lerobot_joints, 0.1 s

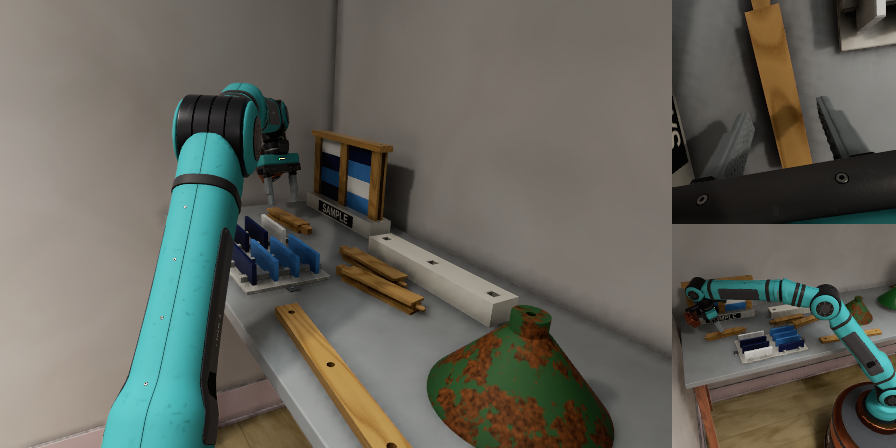R joints -37 37 59 -11 99 -36, 798 499 65, -9 -30 -95, -95 30 0, 60. Base. Camera -67 -318 371, 77 57 -30, 60 -80 5
{"j1.pos": -36.7, "j2.pos": 36.6, "j3.pos": 58.9, "j4.pos": -10.7, "j5.pos": 98.9, "j6.pos": -35.9, "grip.pos": 54, "forward.pos": 0.0, "left.pos": 0.0, "turn_left.pos": 0.0}

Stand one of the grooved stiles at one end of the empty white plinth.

{"j1.pos": -36.6, "j2.pos": 36.5, "j3.pos": 59.2, "j4.pos": -10.5, "j5.pos": 98.4, "j6.pos": -36.0, "grip.pos": 54, "forward.pos": 0.1, "left.pos": 0.1, "turn_left.pos": 0.0}
